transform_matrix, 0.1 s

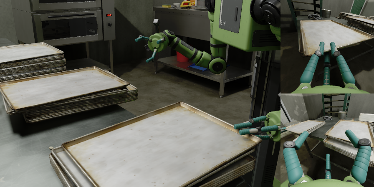R 411 -149 177, 63 77 -3, 68 -54 50, 102. L 292 416 63, 100 -4 -6, 0 -84 54, 20. Camera 696 1010 429, -20 -91 -36, -98 22 0
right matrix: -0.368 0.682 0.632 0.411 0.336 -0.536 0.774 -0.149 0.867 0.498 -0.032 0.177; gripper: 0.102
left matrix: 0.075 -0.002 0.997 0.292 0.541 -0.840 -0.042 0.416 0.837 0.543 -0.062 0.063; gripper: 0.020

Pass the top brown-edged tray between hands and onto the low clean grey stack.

left matrix: 0.060 -0.012 0.998 0.292 0.545 -0.838 -0.043 0.416 0.836 0.546 -0.044 0.064; gripper: 0.036
